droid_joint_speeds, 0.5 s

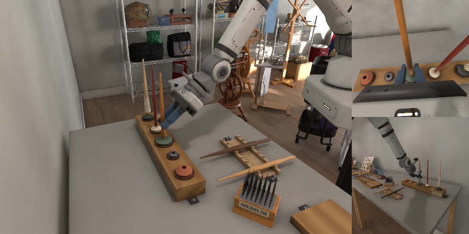R joints -21 46 100 -7 -16 5, 730 269 915, 70 31 -65, 41 -91 0, 22. Torso joints 529. Camera 651 905 1258, 6 -89 -45, -100 -5 -3

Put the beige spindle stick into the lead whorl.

[0.00, -0.08, 0.17, -0.02, -0.07, 0.03, 0.71, 0.000]
